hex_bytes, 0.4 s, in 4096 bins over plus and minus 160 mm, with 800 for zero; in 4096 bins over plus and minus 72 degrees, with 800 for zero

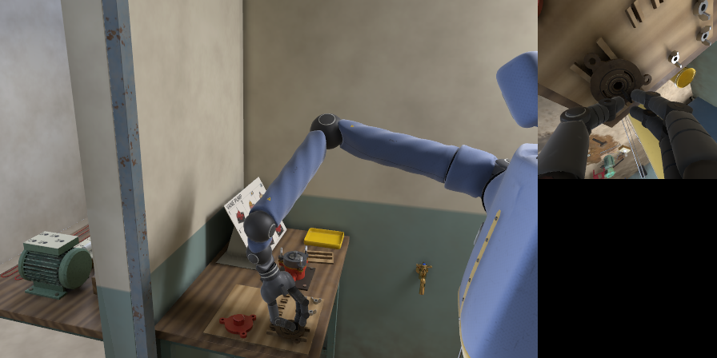R 92 823 1127, 43 90 -2, 78 -36 51, 9, tips 0 -16 177, 15 15 178, -15 15 178. Base. Camera 882, 0 30 95, 100 -1 0

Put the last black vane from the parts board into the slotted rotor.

800800800800800800FFF80084B8018007BF8028007C87FD800800800
